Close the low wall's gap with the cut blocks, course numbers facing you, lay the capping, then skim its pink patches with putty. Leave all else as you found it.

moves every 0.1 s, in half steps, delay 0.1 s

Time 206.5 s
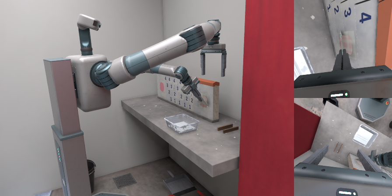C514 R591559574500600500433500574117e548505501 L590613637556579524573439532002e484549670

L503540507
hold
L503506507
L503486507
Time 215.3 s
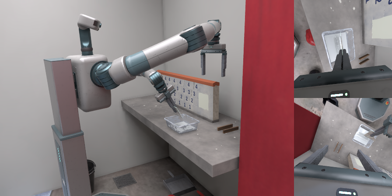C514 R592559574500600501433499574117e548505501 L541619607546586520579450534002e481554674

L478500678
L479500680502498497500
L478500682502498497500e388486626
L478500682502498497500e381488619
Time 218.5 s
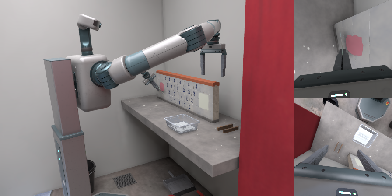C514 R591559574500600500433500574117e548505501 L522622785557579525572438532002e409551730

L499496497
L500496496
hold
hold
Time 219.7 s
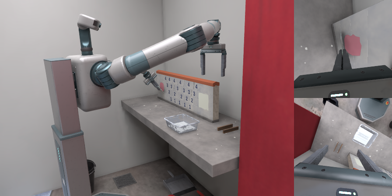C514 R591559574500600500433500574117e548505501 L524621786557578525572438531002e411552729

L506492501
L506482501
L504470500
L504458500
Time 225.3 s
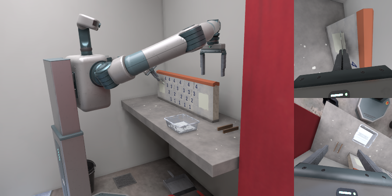C514 R591559574500600500433500574117e548505501 L524600786556579525572438532002e411543730

L507548500
L506550499
L506550499
L506552499
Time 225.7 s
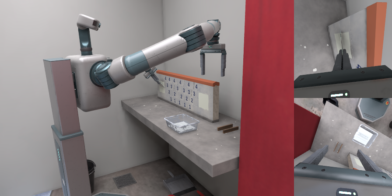C514 R591559574500600500433500574117e548505501 L524607786556579525572439532002e412547730

L506550499
L504550500
L501546498
L496540495
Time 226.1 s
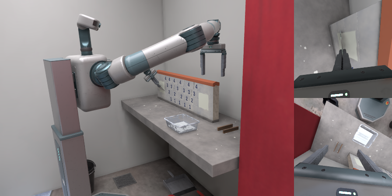C514 R591559574500600500433500574117e548505501 L524615786556579525572439532002e412551729

L477530495
L449518499
L417508512
L395498529
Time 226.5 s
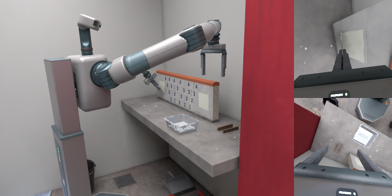C514 R592560574500600500433500574117e548505501 L523621786557578525572438531002e409553730

L394498537
L410498538
L439500530
L466498517
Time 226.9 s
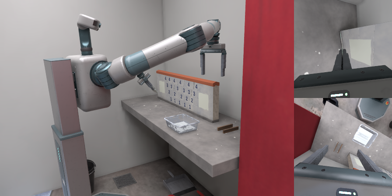C514 R591559574500600500433500574117e548505500 L507621791557578525571437531002e396553732

hold
hold
hold
hold
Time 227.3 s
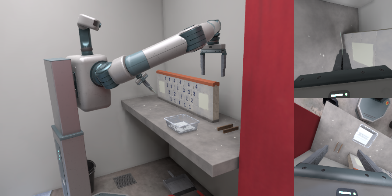C514 R591559574500600500433500574117e548505501 L503621793557578525571438531002e393553732

hold
L504490479498508499500
L511484453498516496500
L524470409498532492500
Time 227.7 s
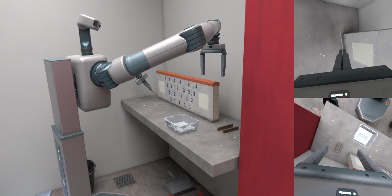C514 R591559574500600500433500574117e548505501 L503621793557578525572438531002e392553732

L533460368497544489500
L541450337497556486500
L544446317495562485500
L545442311495566485500e491504499
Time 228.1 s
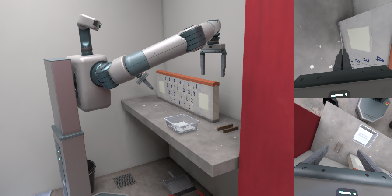C514 R591559574500600500433500574117e548505501 L508616777564576512573435518002e388553732

L546440307495568485500e506506499
L544440306493568484500e522506499
L542440305493568484500
L542440305493568484500
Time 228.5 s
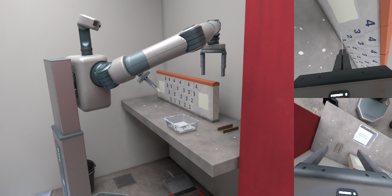C514 R591559574500600500433500574117e548505501 L515608749570571488570429494002e386553732

L540440304495568482500
L539442305495570482500
L537442306495568482500e584514491
L535442312495566485500e591516486
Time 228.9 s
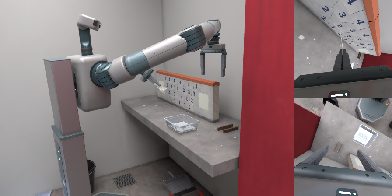C514 R591559574500600500433500574117e548505501 L522600720566564462558423473002e393556732

L532444322495562485500e595512484
L524452352496552488500
L516464387496540491500
L509476433
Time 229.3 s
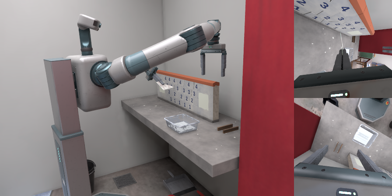C514 R591559574500600500433500574117e548505501 L528592693555558440541419458002e405557730

hold
L500494486499506497500
hold
hold
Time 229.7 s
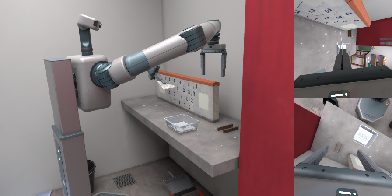C514 R591559574500600500433500574117e548505501 L529589684550557434534418455002e410558729

L498498499500500500500
B500500501
B499497510
B497492527
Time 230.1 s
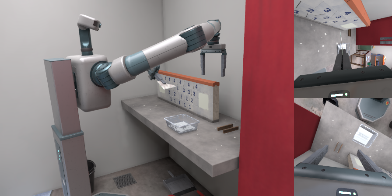C514 R591559574500600500433500574117e548505501 L529589684549556434534417455002e410558729

B496485546
B495481558
B494479564
B494481562
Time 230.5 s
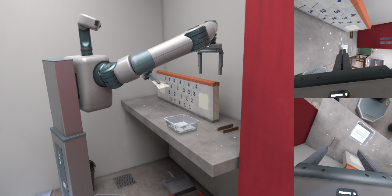C514 R591559591500600500425500566117e556505512 L516589693557556440539417459002e393558723

B495483555
B496488540
B498494522
hold
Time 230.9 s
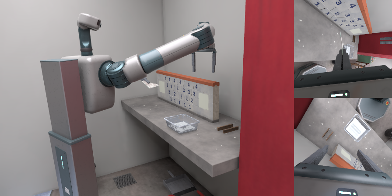C514 R587559612500600500416500554117e565505530 L497589702566556450545417466002e371558713

hold
hold
hold
hold
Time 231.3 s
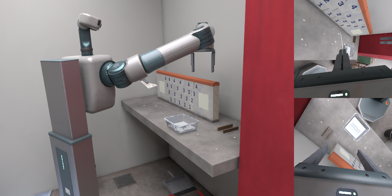C514 R586559614500600500415500553117e565505532 L496589703566556450545417466002e369558712

hold
hold
hold
R484500511502500501500
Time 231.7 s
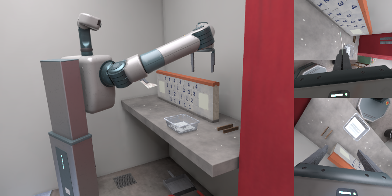C514 R586559614500600500415500553117e565505532 L496589702566556450545417466002e369558712

R465502525504500505500
R433508555508500510500
R404512582511502516500
R380516604514502518500e496506566
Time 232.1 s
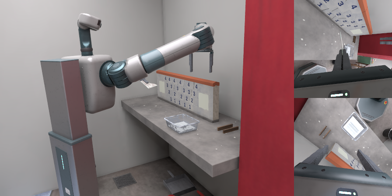C514 R582560617498600502415497553117e565505533 L496589702566556450545417466002e369558712

R367518615515502521500e494506574
R361518620517502522500e492508577
R358518621518502523500e491514582
R357518623517502525500e489518585
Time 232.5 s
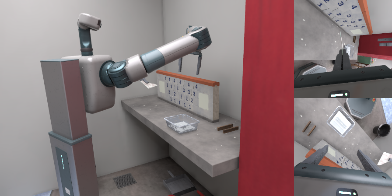C514 R564563634488599509416485553117e564506543 L496589702566556450545417466002e369558712

R357516623518502523500e487522589
R357516623517502525500e483522591
R357516623518502523500
R357516623518502523500
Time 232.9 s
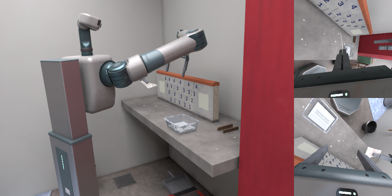C514 R543566652476596517420471552117e562508555 L496589702566556450545417466002e369558712

R359516624518502523500
R360516622518502523500e469536599
R360518622518502523500e466538596
R363530617517502522500e462544599
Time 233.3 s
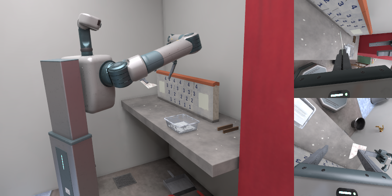C514 R521569671465590525425457550117e559512570 L495589702566556450545417466002e369558712

R371546608516500520500e461552596
R394564587
R419574565
R440580547
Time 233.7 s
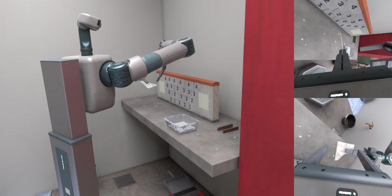C514 R501574688456584532430446546117e553518584 L495589703566556450545417466002e369558712

R453578534503502502500
R461570528
R468556520
R478536512
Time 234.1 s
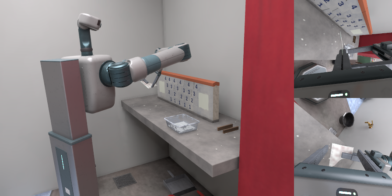C514 R492587695455583533431444546117e549525591 L495589703566556450545417466002e369558712

hold
R496508500
hold
hold
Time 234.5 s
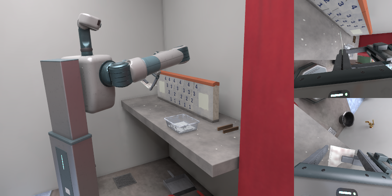C514 R490591697455583534431444546117e548528593 L495589703566556450545417466002e369558712

hold
hold
hold
R502496497
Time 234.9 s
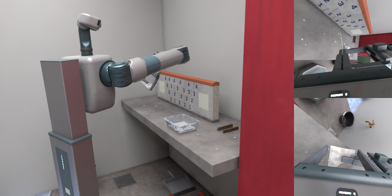C514 R490592697455583534431444546117e548528593 L495589703566556450545417466002e369558712

R503496495
hold
hold
hold
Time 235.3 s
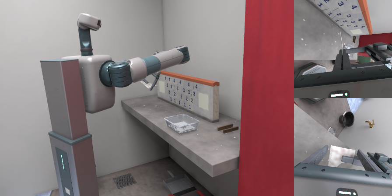C514 R490592697455583534431444546117e548528593 L495589703566556450545417466002e369558712

hold
R500498496500500500460
R500498496500500500460
R500498496500500500460
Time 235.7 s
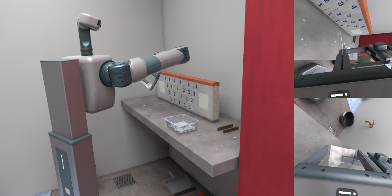C514 R490591697455583534431444546102e548528593 L495589703566556450545417466002e369558712

R499498497500500500490
R499498497500500500490 L499498497500500500528
R499498497500500500490
hold
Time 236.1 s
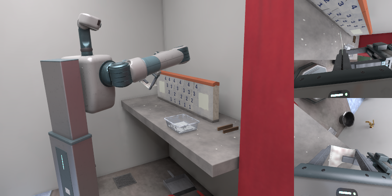C514 R490592697455583534431444546095e548528593 L495589703566556450545417466002e369558712

hold
L499496497
L492490502
L481480512
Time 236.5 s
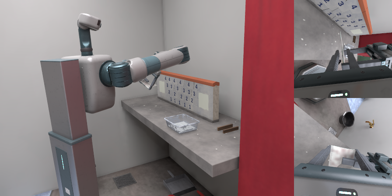C514 R490592697455583534431444546095e548528593 L495589703566556450545417466030e369558712

L460462527
L440446543
L427434553
L422430557
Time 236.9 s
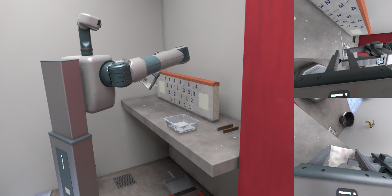C514 R490592697455583534431444546095e548528593 L491585706566556450545417466030e366556712

L433440547
R503498495500502500500 L450454535
R515498483498516499500 L469472519
R531498472496534500500e516456467
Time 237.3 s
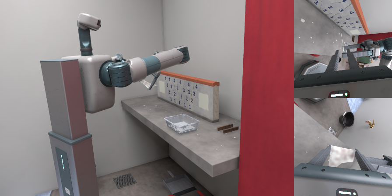C514 R490592697455583534431444546095e548528593 L480576714566556450545417466030e359553712

R554498451492558497500e521416444
R572498434489580498500e515384431
R585498421488592497500e501366430
R589498414487600499500
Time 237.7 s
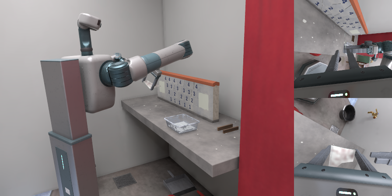C514 R496592692465584541444446563095e551518586 L478574716566556450545417466030e358552712

R592498414487602499500
R592498409485604498500
R594500406485606498500
R597500402485608498500e478440475
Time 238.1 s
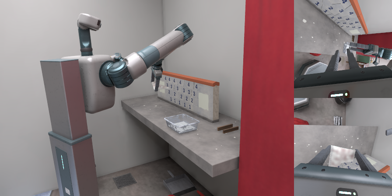C514 R510592680490588547483452586095e548497577 L478574716566556450545417466030e358552712

R598500401485610498500e510490473
R600498397486612500500e524512470
R600498393489616507500e531522465
R602498387491622511500e537526457
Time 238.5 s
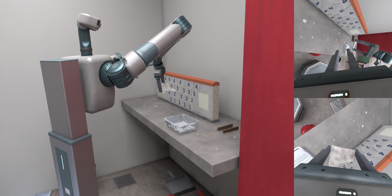C514 R525592665515591538533459585095e547490572 L478574716566556450545417466030e358552712

R601500379492628516500e535522451
R603500373494634517500e537524445
R605500370494636517500e543534439 Le504494500
R602500371494636517500
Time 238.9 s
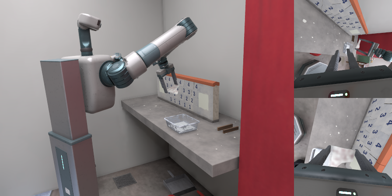C514 R541592648527594519581467549095e552492564 L478574716566556450545417466030e358552712

R598502373493636519500e541540434
R591502378496630518500e543548428
R584500388500622514500
R581498393507618511500
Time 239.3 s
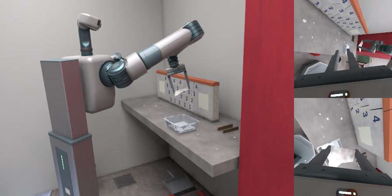C514 R556593630523597497596477483095e559498553 L478574716566556450545417467030e358551712

R586498393512620510500e537552396
R591500389516628508500
R597502386516632508500
R603508385516634508500e520556378
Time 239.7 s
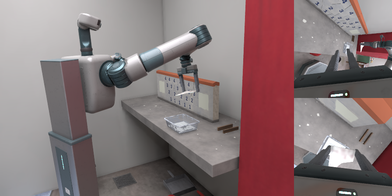C514 R569593614512599491568485428095e565505537 L478574716566556450545417466030e358551712

R611518388517630506500e517568386
R618536395516620505500e512566399
R625556406514604504500
R629578423510582504500
